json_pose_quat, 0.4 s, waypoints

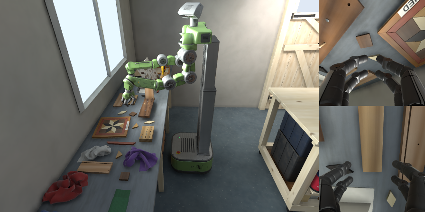R 602 -53 906, 0 0 -100, 100 1 0, 85, tips 19 -51 147, 18 51 147, -18 51 147, -18 -51 147. L 563 286 952, 23 -29 -93, 71 71 -4, 16, tips 18 16 146, 18 -16 146, -18 -16 147, -18 16 146. Base. Camera 122 1608 1729, 12 -85 -51, -99 -11 -5
{"right": {"position": [0.602, -0.053, 0.906], "rotation": [0.001, 0.704, 0.710, 0.002], "gripper": 0.085, "thumb": [0.019, -0.051, 0.147], "index": [0.018, 0.051, 0.147], "middle": [-0.018, 0.051, 0.147], "ring": [-0.018, -0.051, 0.147]}, "left": {"position": [0.563, 0.286, 0.952], "rotation": [0.164, 0.373, 0.909, -0.090], "gripper": 0.016, "thumb": [0.018, 0.016, 0.146], "index": [0.018, -0.016, 0.146], "middle": [-0.018, -0.016, 0.147], "ring": [-0.018, 0.016, 0.146]}, "base": [0.000, 0.000, 0.000]}

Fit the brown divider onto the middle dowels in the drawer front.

{"right": {"position": [0.603, -0.052, 0.834], "rotation": [0.001, 0.704, 0.710, -0.003], "index": [0.018, 0.051, 0.146]}, "left": {"position": [0.564, 0.286, 0.952], "middle": [-0.018, -0.015, 0.146], "ring": [-0.018, 0.015, 0.146]}}
